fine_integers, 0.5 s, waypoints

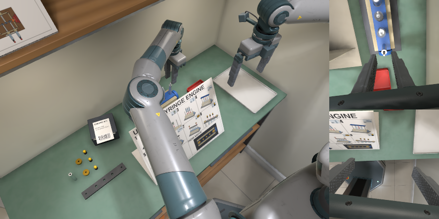R 482 -203 366, 0 0 -100, 0 -100 0, 128. L 736 -36 196, 0 0 -100, 98 19 0, 32. Base. Camera 138 333 977, 49 -27 -83, -49 -87 0
48215,-20282,36563,-31403,5,35,12800,73572,-3598,19564,20042,24182,12,3240,0,0,0

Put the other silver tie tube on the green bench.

48207,-20274,36565,-31413,3,20,12800,73635,-3546,11294,20038,24179,1,3240,11,-13,1
